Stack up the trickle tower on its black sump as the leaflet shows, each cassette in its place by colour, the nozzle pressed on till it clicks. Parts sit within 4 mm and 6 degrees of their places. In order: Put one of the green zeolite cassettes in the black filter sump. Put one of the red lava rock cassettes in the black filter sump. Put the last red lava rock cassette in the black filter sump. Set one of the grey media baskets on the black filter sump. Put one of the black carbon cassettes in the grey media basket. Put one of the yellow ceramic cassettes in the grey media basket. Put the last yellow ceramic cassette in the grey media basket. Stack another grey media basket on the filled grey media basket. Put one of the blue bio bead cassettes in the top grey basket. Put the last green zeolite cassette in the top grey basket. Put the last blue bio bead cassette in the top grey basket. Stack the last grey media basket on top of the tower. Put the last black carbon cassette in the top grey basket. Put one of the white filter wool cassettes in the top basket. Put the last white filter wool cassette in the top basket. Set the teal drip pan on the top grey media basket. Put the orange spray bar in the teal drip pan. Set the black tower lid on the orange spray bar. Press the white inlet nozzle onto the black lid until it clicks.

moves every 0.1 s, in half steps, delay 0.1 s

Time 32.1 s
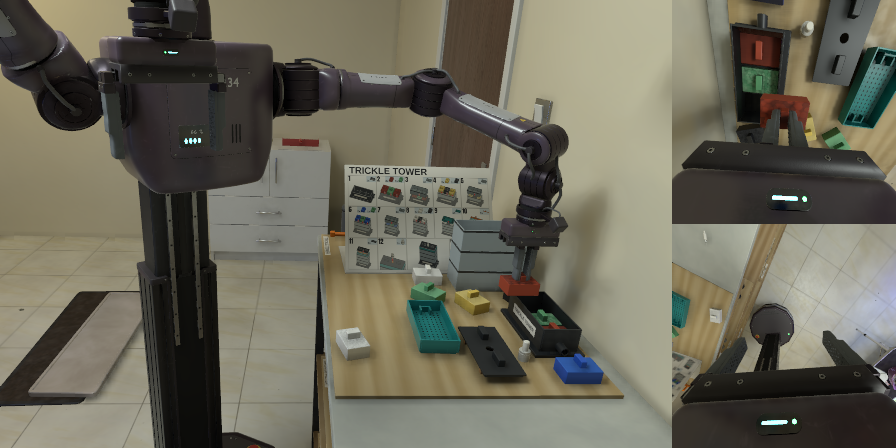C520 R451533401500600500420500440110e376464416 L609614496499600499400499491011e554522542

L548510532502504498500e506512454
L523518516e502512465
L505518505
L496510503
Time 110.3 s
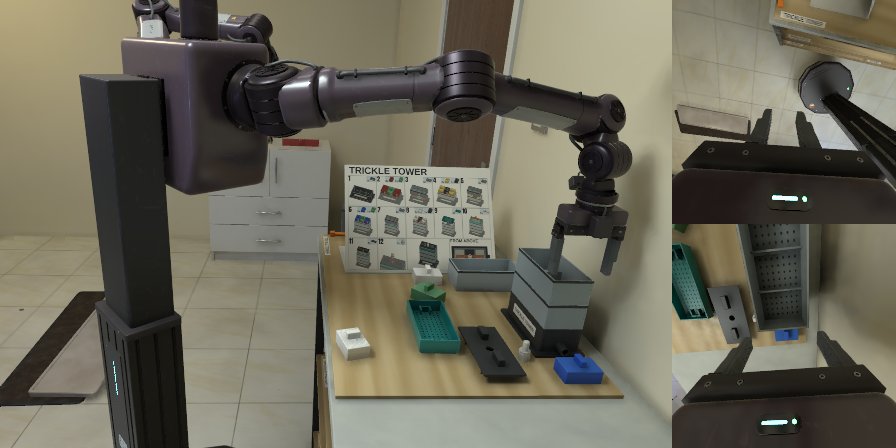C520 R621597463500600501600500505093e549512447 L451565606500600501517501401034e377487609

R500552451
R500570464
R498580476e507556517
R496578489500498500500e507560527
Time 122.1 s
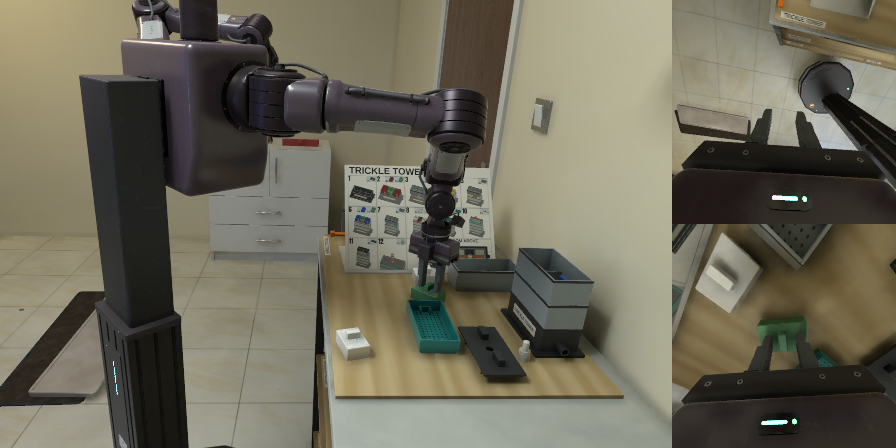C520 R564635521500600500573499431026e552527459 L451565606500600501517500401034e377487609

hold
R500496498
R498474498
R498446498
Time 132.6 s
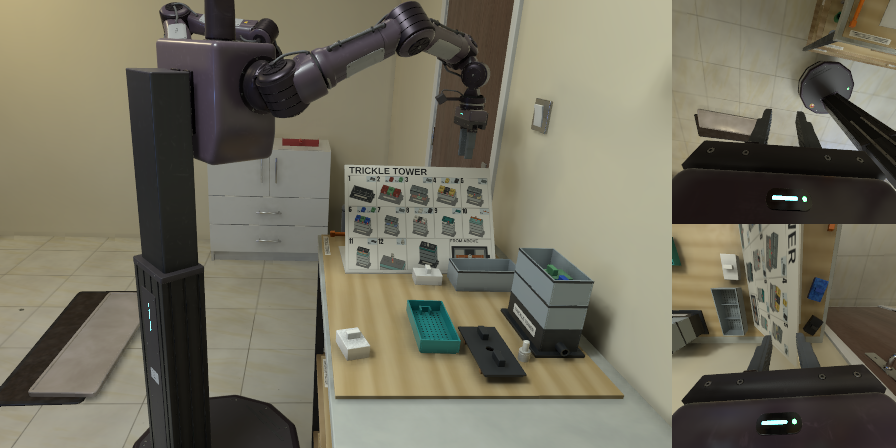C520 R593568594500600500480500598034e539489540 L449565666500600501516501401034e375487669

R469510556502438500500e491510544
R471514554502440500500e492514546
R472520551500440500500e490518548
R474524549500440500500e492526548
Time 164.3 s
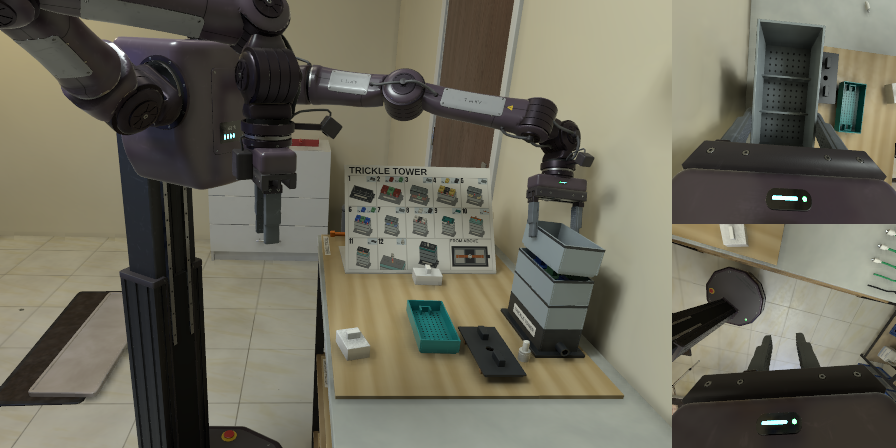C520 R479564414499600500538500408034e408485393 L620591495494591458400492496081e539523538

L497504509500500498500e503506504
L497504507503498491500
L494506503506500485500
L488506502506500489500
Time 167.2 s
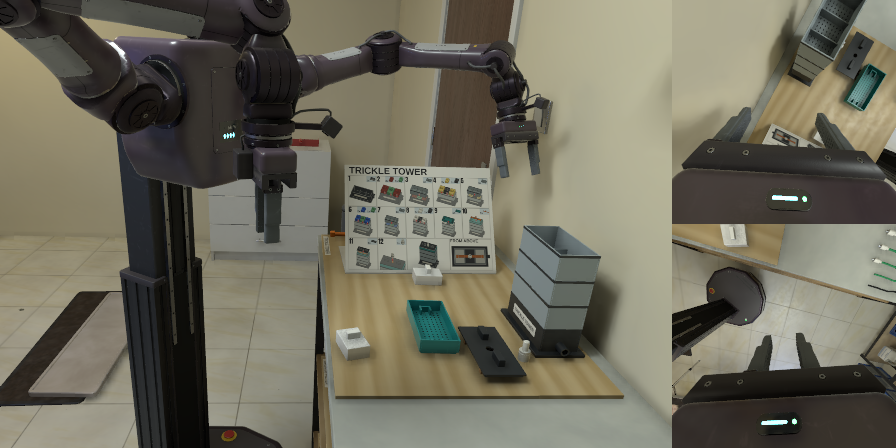C520 R479564414499600500538500408034e409485393 L617568549519592465412500452094e531502591

L492470619500472500500
L492470619500472500500
L492472619500472500500
L492472617500472500500
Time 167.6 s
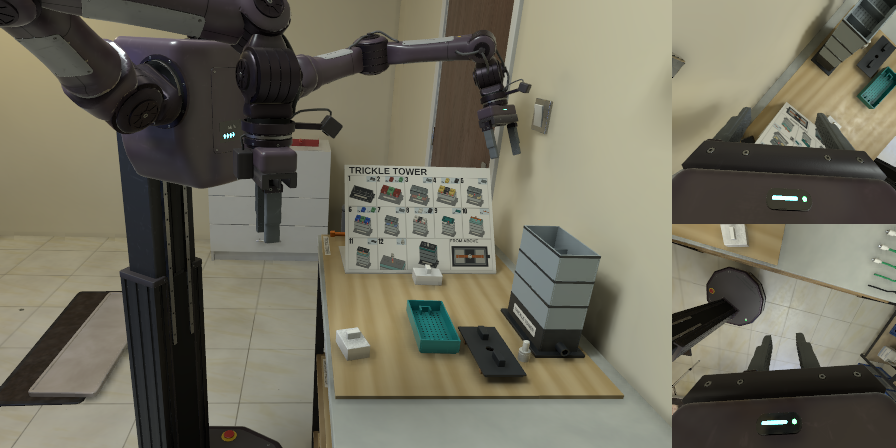C520 R479564415499600500538500408034e409485393 L616562576527591469425500434094e524504603

L492474617500470500500
L492478619502470500500
L492494619502472500500
L491514615500472500500e500500500
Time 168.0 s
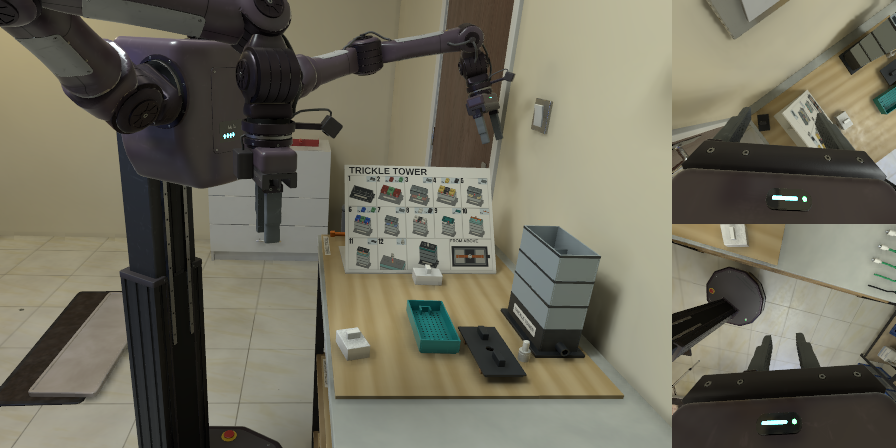C520 R479564415499600500538500408034e409485393 L615558603533591476441500419094e520504608

L492542597500476500500
L495570566502482500500
L494598538502488500500
L496610515
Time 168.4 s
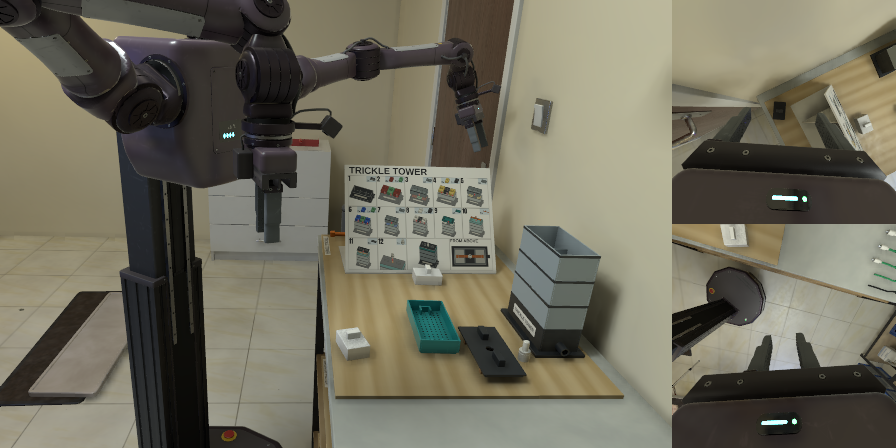C520 R479564415499600500538500408034e409485393 L614571622536592481456499410094e519508610

L496616503e496550513
L495618497e501550506
L495618497
L497616496
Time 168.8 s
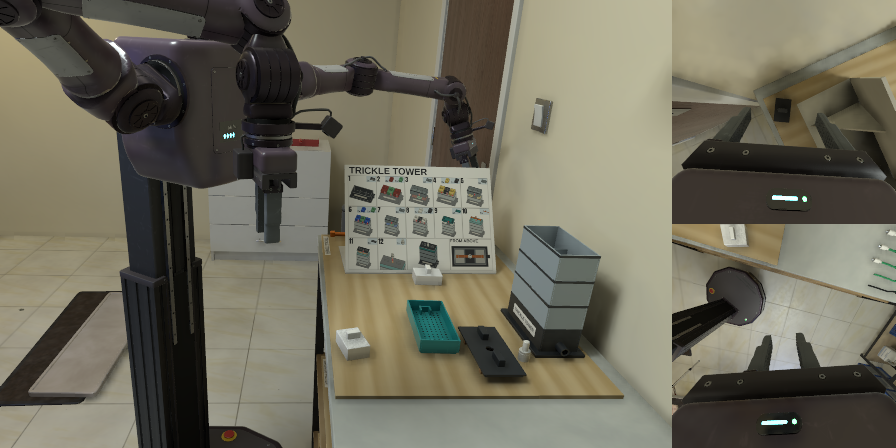C520 R479564415499600500538500408034e409485393 L614597624536592482457500410094e517519613

L497606494
L495588495
L495566497
L497540496
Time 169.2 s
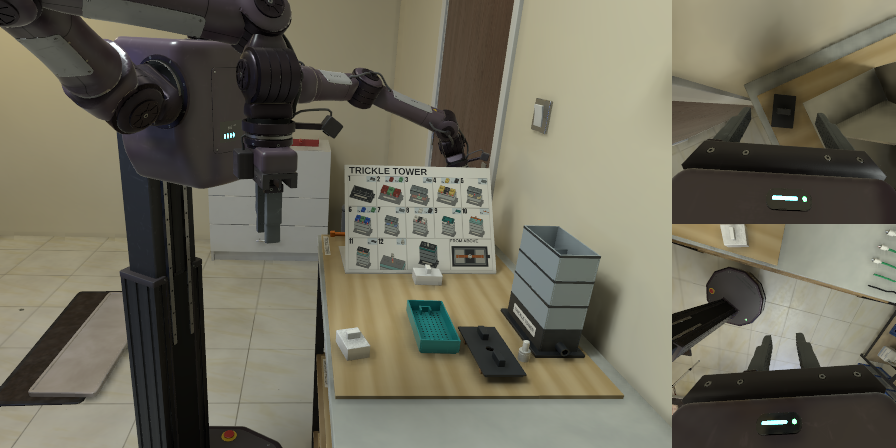C520 R479564415499600500538500408034e409485393 L613620624536592482457500410094e520526611

L497520494
hold
hold
hold
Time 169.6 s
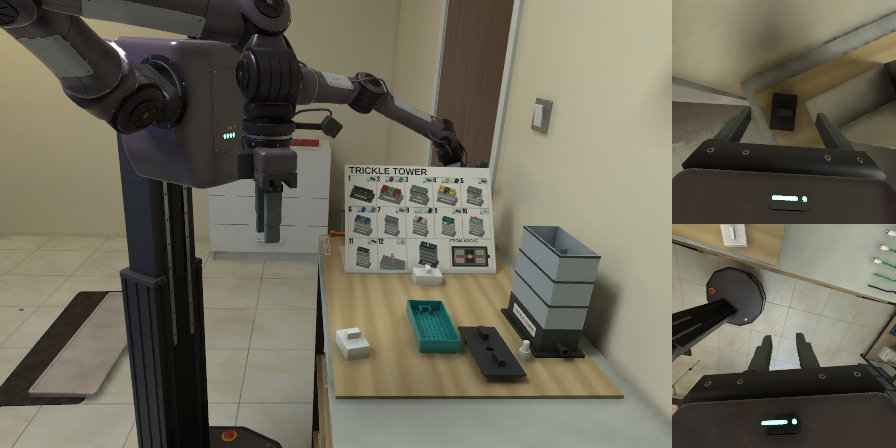C520 R479564415499600500538500408034e409485393 L613624623536591482456500410094e521529609

hold
L499514496500502500460
L501532494500504498460
L501538494500502498460
L498532498
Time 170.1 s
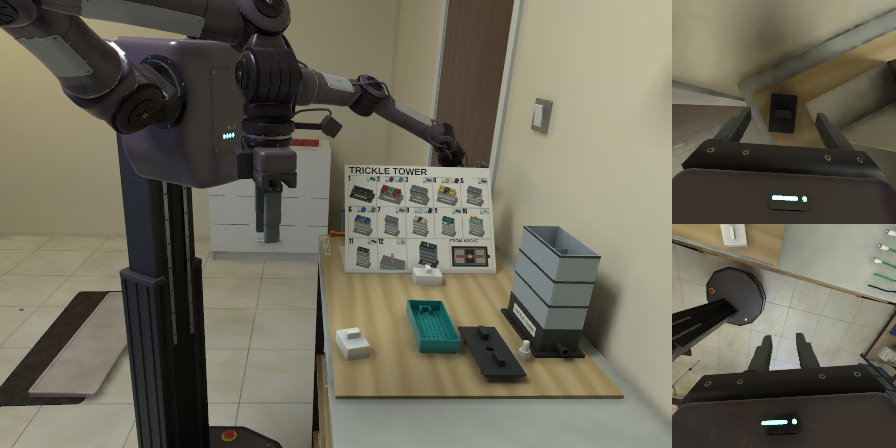C520 R479564415499600500538500408034e409485393 L614628623536591481455500411094e522532607

L496524501500500500460
L496514499500500500469
L496506499
hold
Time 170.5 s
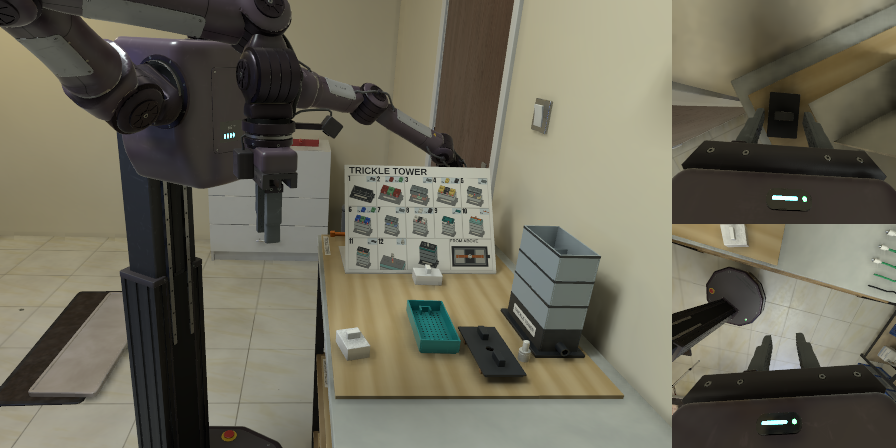C520 R479564415499600500538500408034e409485393 L614634623536591481455499411054e524536604

hold
hold
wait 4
L496494499
hold
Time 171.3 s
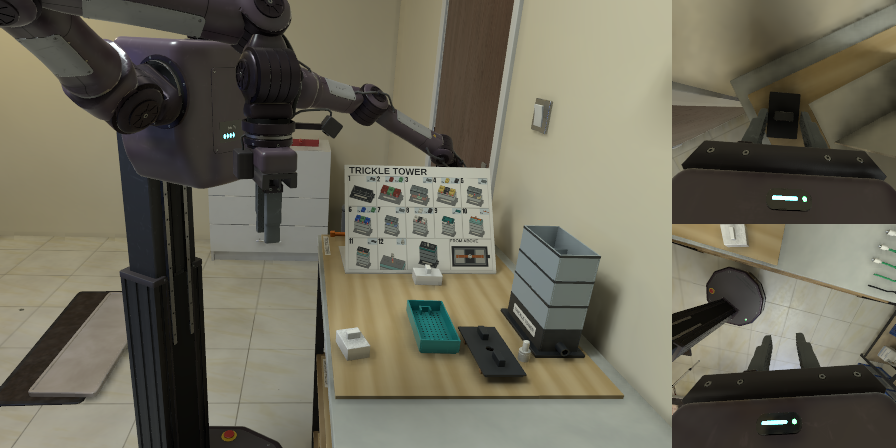C520 R479564415499600500538500408034e409485393 L614634623536591481455500411046e524537604

hold
hold
L497498496500500500460
L495498497502500500460
L496496499502500498460
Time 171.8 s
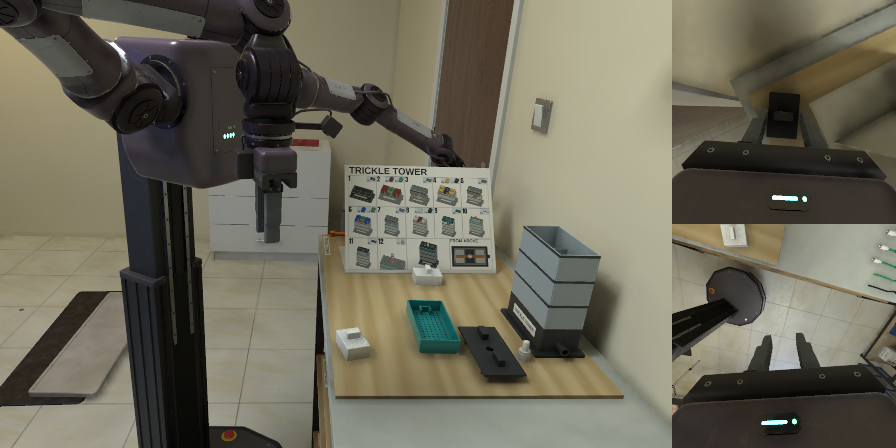C520 R479564415499600500538500408034e409485393 L614634622536591481455500411046e524537604

L496496501500500498500
L496496499500500500460
L497496496500500500472
hold
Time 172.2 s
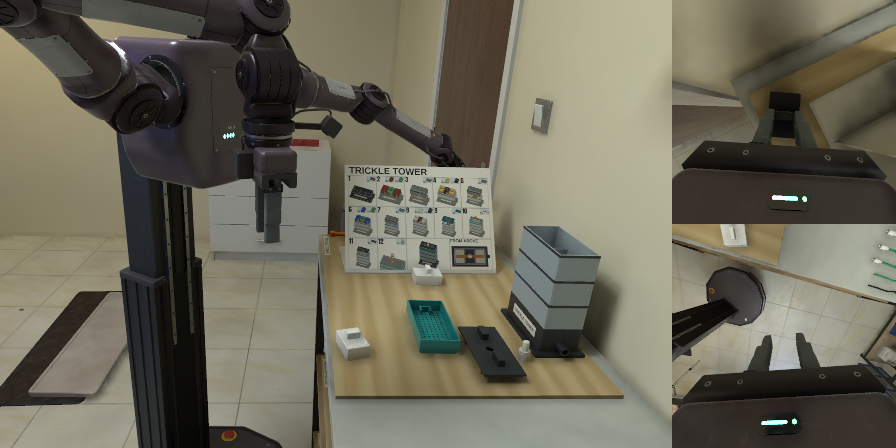C520 R479564415499600500538500408034e409485393 L614634623537591482455500411027e523536605

hold
L496482499
L496458499
L494430501
L494402499
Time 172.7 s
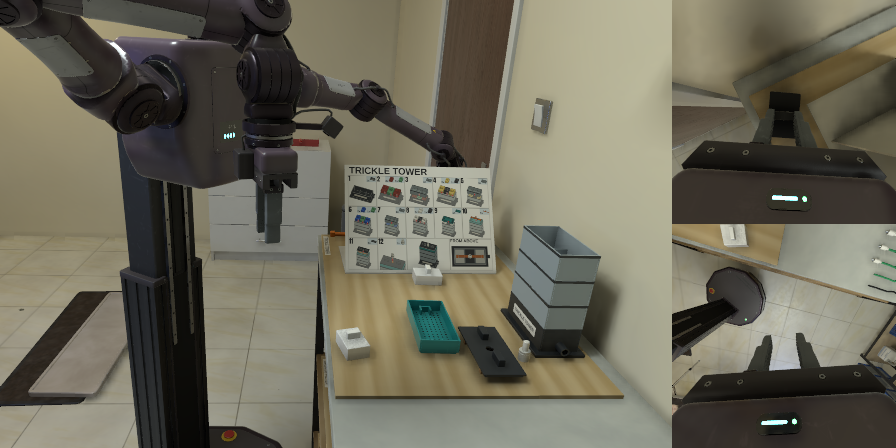C520 R479564415499600500538500408034e409485393 L614630622537591482455500411027e522533607

L496384499e486450523
L495378497e486456515
L496376499e491462510
L496376499
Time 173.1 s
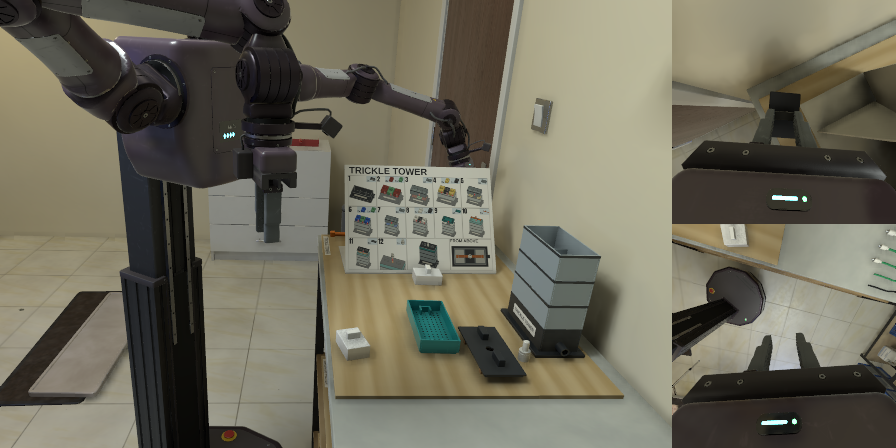C520 R479564415499600500538500408034e409485393 L614607622537591482455500411027e517522613

L497376496
L497376492
L498382476500498500500
L497392450500494500500
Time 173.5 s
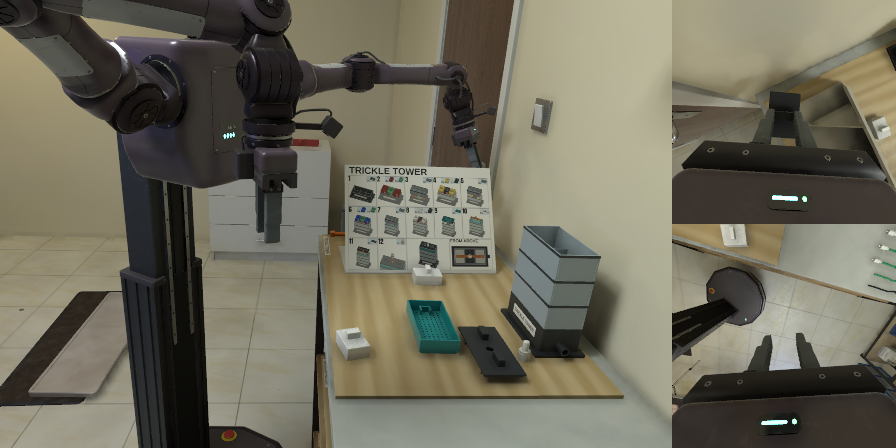C520 R479564415499600500538500408034e409485393 L614580622537591481455500411027e516516613

L499414421500492502500
L501440398500490502500
L502464384500488500500e503486493
L502482380500486498500
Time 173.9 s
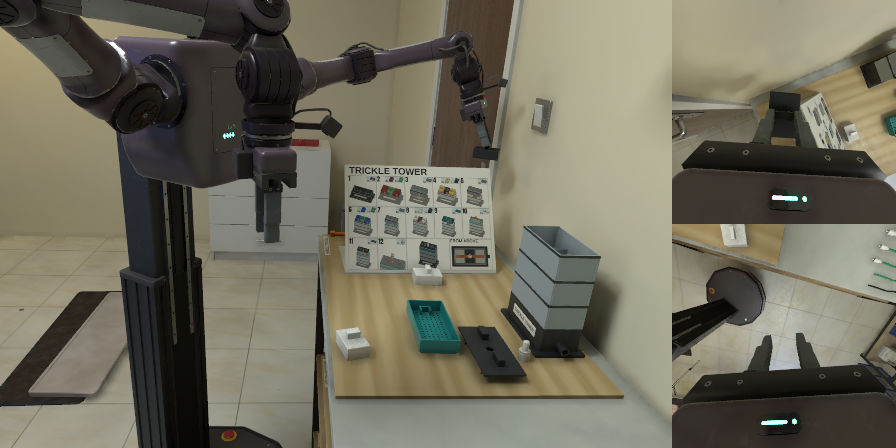C520 R479564415499600500538500408034e409485393 L614561606537591484460500408027e516511613

L500494380500486498500
L500500380498488500500
L499502378498488500500
L501502378500486500500
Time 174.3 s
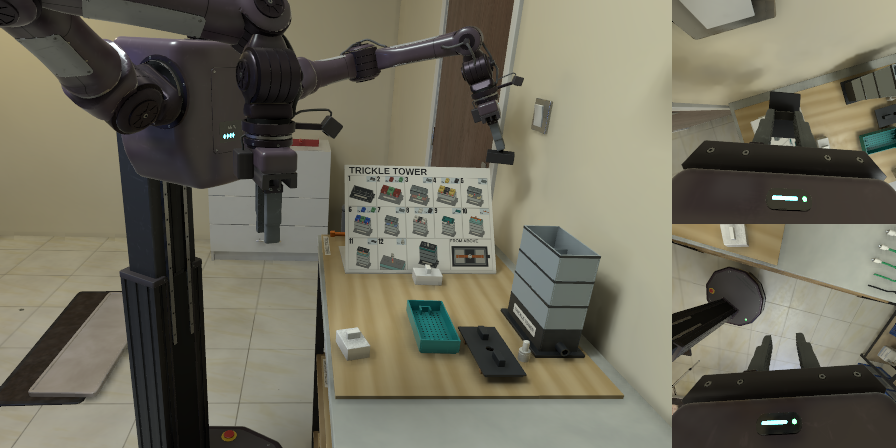C520 R479564415499600500538500408034e409485393 L615560579539591488470501404027e519509609

L501502378500486500500e541474440
L500502380500488500500e540474434
L500502380498488498500e540480428
L500502380498486498500e538476416
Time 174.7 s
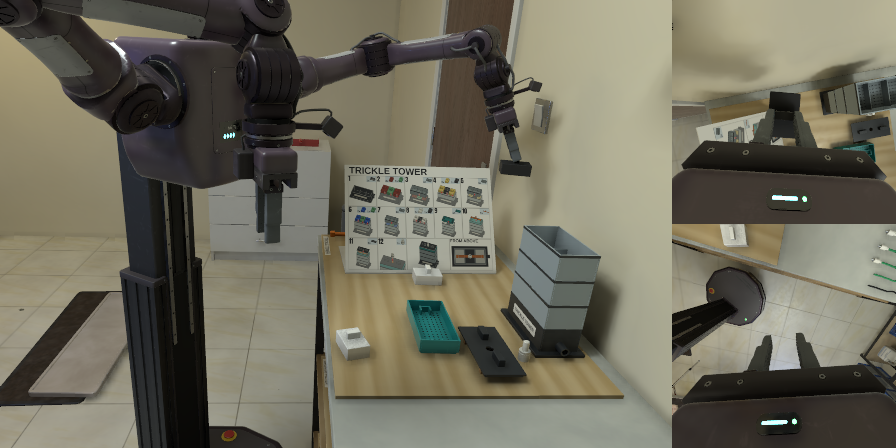C520 R479564414499600500538500408034e409485393 L617561552540591493481501402027e527504598

L500504382500486500500e534470403
L502502382500488500500e530478393
L500502380500488500500e527490386
L500504380500486498500e522500379
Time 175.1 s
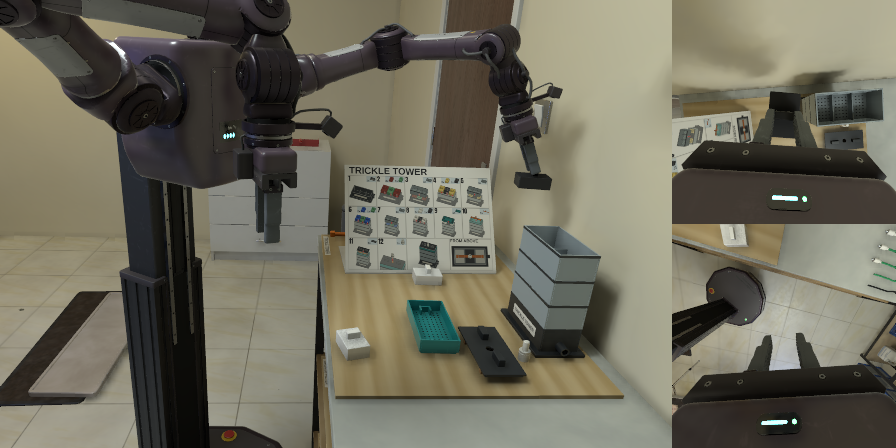C520 R479564414499600500538500408034e409485393 L618562526541591497491500400027e535499578

L500510382500486498500e513508372
L501520386500488500500e503518362
L499530401500490498500
L499542425500492498500
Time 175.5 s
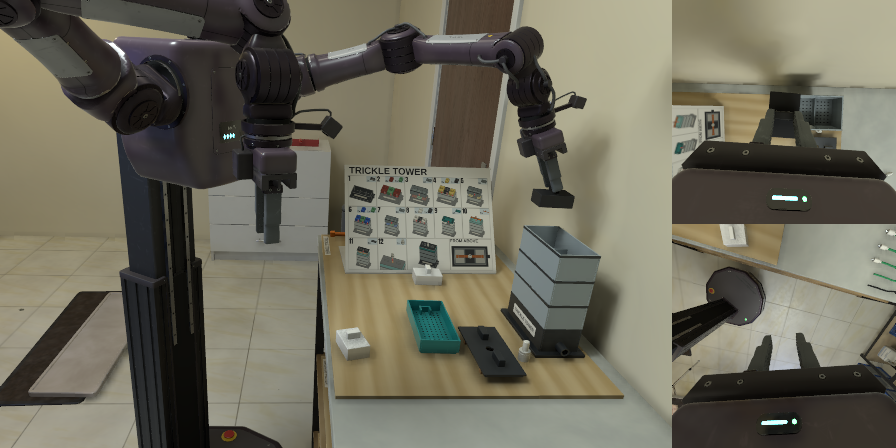C520 R479564414499600500538500408034e409485393 L619565499541591501501501400027e538500550

L499544458
L498534486
L498520502
L497508507
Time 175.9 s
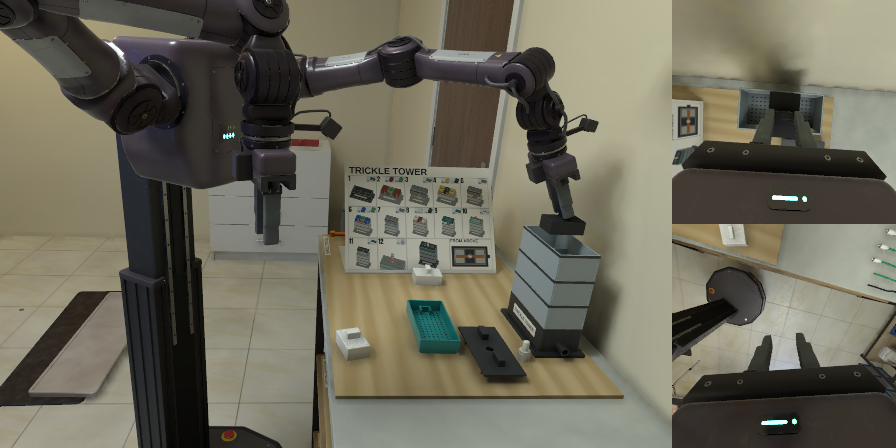C520 R479565414499600500538500408034e409485393 L619574487541591503505501400027e537506536

hold
L496500503500498500500
L496500503
hold
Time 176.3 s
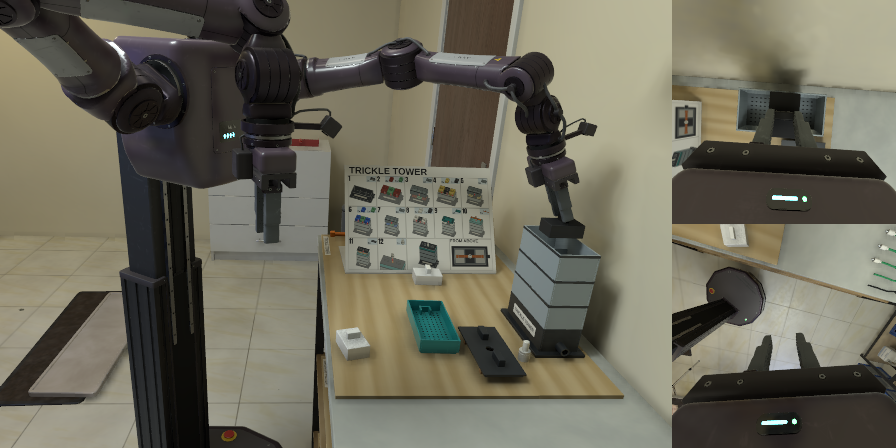C520 R479564414499600500538500408034e409485393 L619576487541591503506500400027e537507536

hold
hold
hold
L495500509
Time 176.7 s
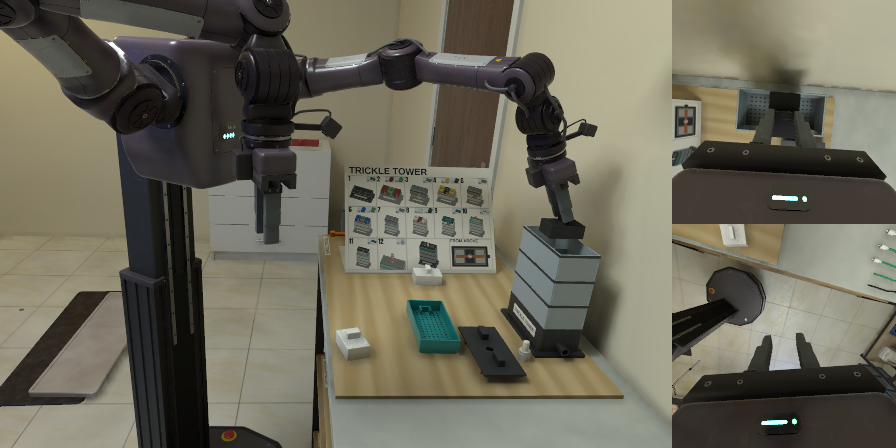C520 R479565414499600500538500408034e409485393 L619576487541591503506501400027e537507536

L496500511
hold
hold
L497504505
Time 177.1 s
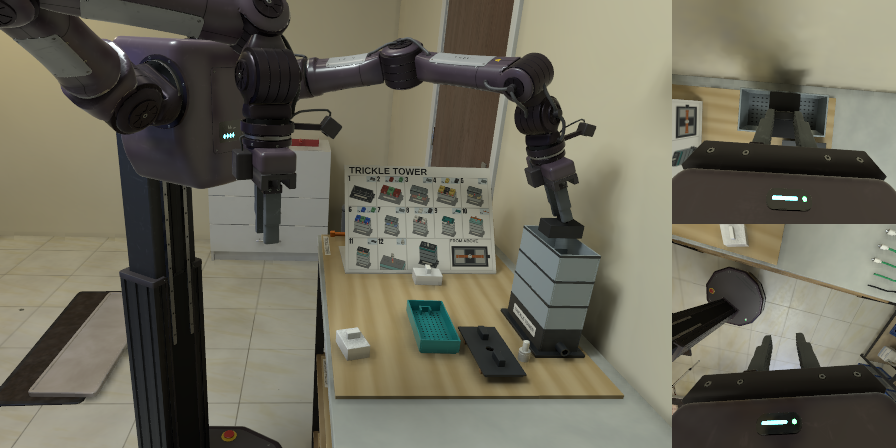C520 R479565414499600500538500408034e409485393 L619576488541591503506501400027e537507537

L497512507498500500500
L497526507
L497538505
L498544502
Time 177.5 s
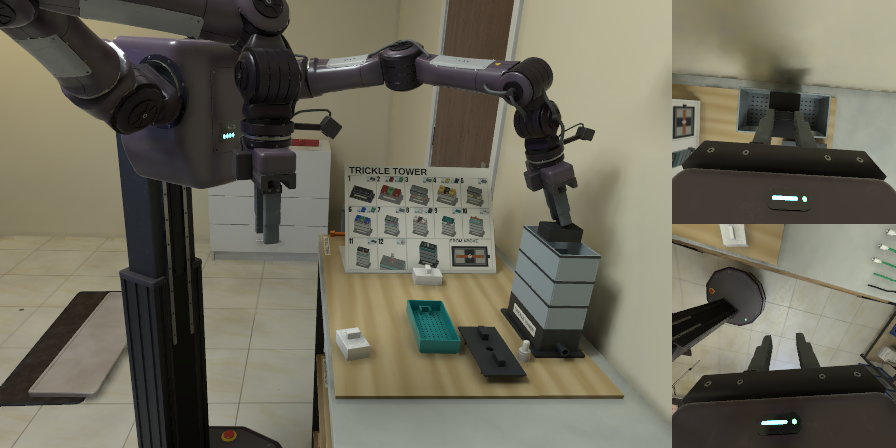C520 R479565414499600500538500408034e409485393 L619579488541591502506500400027e538509539

L496542503
L496538503
L495532505
L495518505
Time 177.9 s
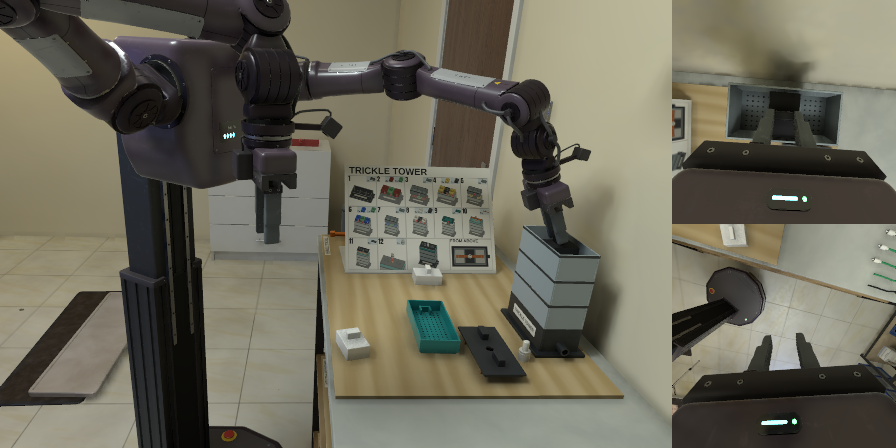C520 R479565414499600500538500408034e409485393 L619589488541591502506500400027e538514538

hold
hold
L496498503
hold
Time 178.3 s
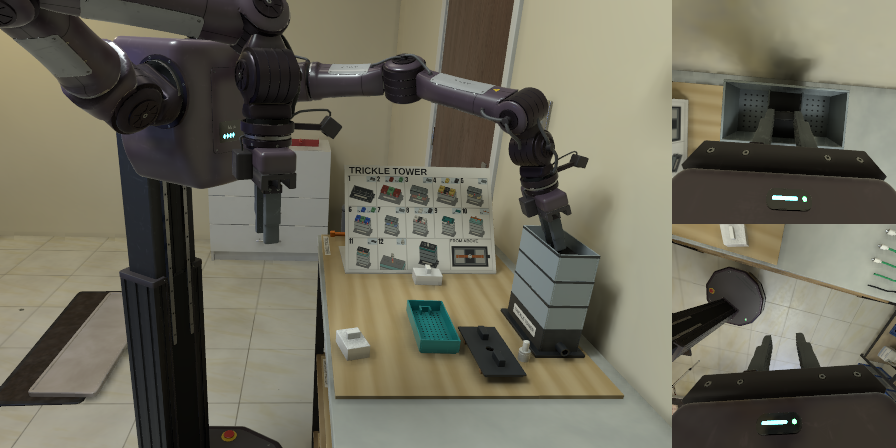C520 R479565414499600500538500408034e409485393 L619592488541591502506500400027e539515539

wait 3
L496498503
hold
hold
L496500503500500500510
L496500503500500500506
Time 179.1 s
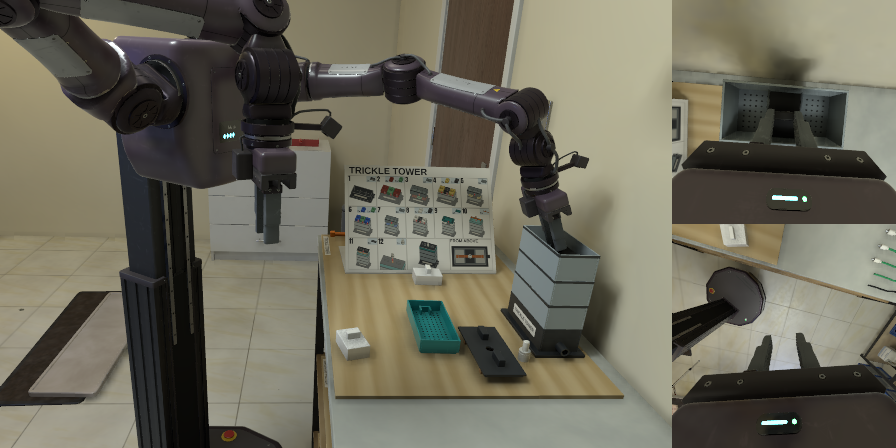C520 R479565414499600500538500408034e409485393 L619592488541591502506500400027e539515538

hold
hold
hold
hold
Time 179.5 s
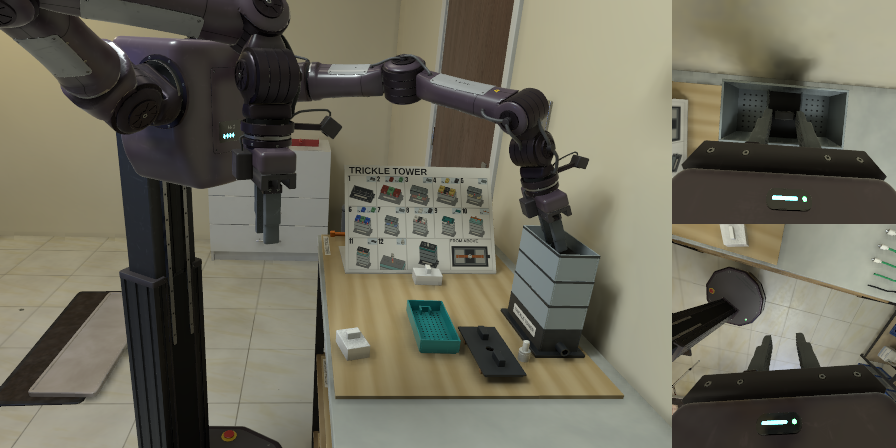C520 R479565414499600500538500408034e409485393 L619592488541591502506500400033e539515538

L496492503
L496472503
L494450503
L482448501500504500500e496468503
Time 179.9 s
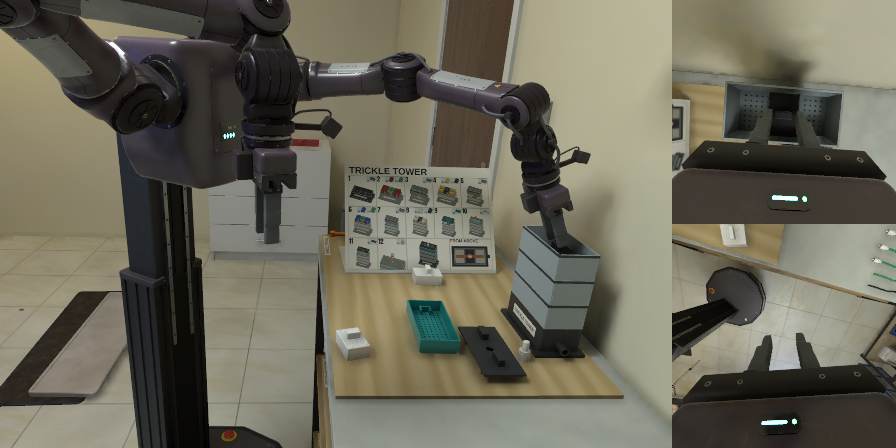C520 R479565414499600500538500408034e409485393 L619588488541591502506500400033e538514538

L467458496500512500500
L450478490500530500500
L435498487500546502500
L426514484500556502500
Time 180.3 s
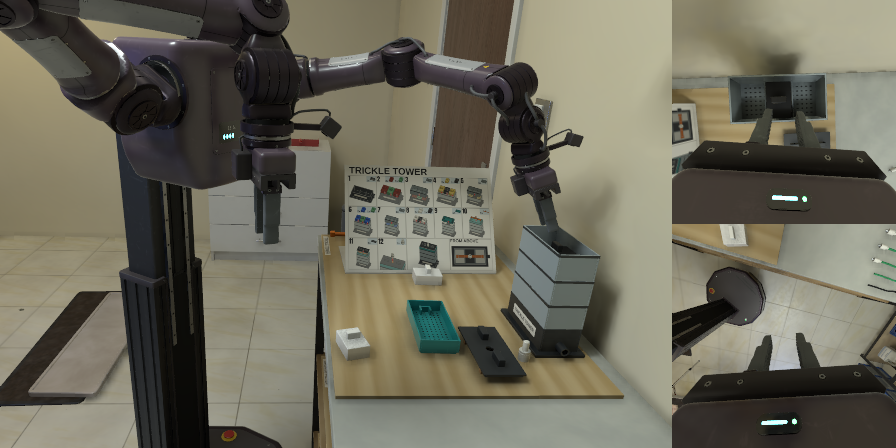C520 R479565414499600500538500408034e408485393 L611581486541591496489500401033e539507546

L424522481498562500500
L424526481498562500500
L422530481500562500500e499502541
L423530479500562500500
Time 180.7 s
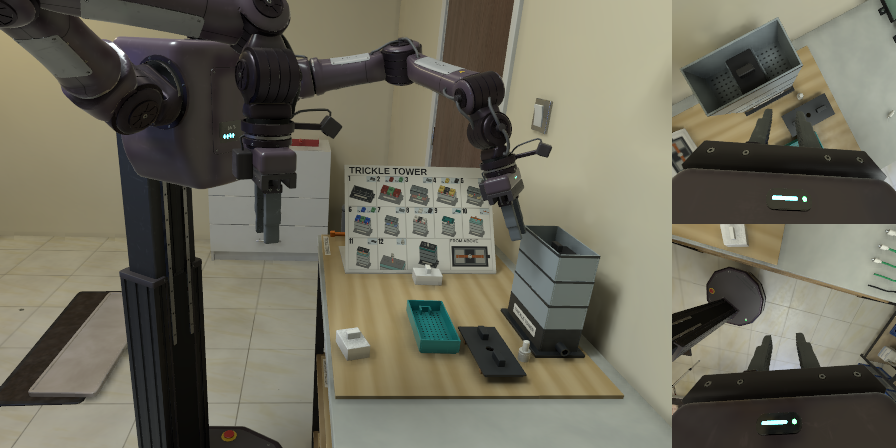C520 R479564414499600500538500408034e409485393 L594586481534591478445500416033e540507562

L423530479500562502500
L420534483500562502500
L422532485498562500500
L422530483498562500500e501506504
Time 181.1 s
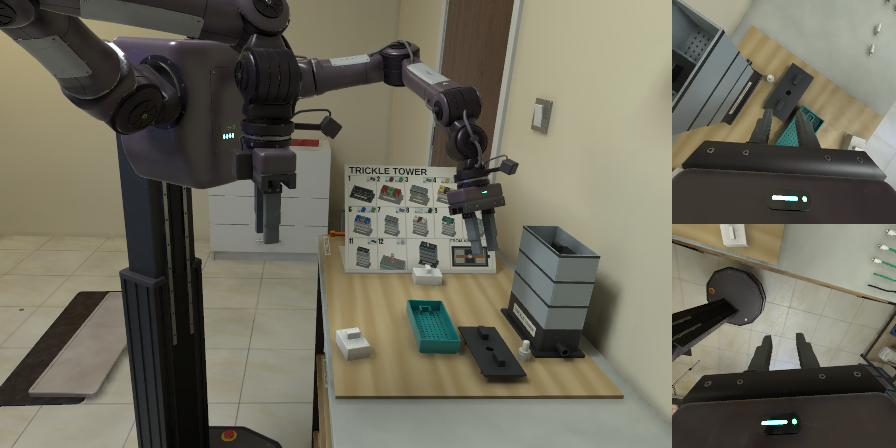C520 R479565414499600500538500408034e409485393 L577594476520591465413500452033e539508568

L420530483500562502500
L420530485500562502500
L421532487500562500500
L421532487498562500500
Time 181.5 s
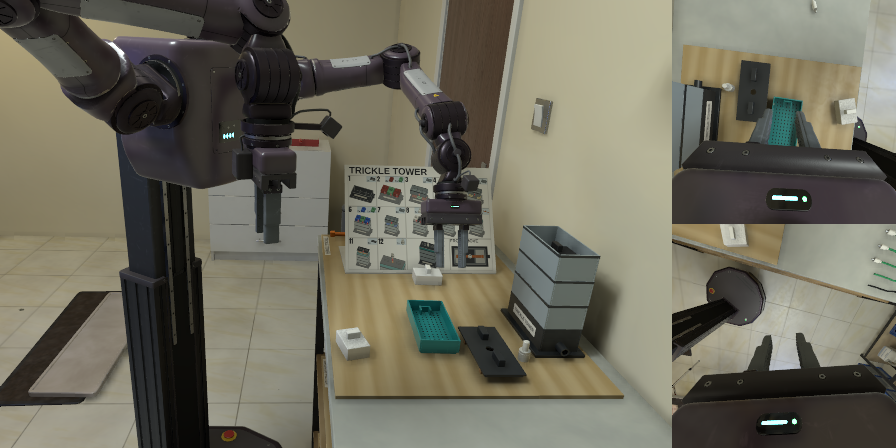C520 R479565414499600500538500408034e409485393 L560601473501592460400500498033e540509569

L421530487498562500500e504504463
L421530487500562500500e503496457
L423530489500562500500e501498449
L421530491500562500500
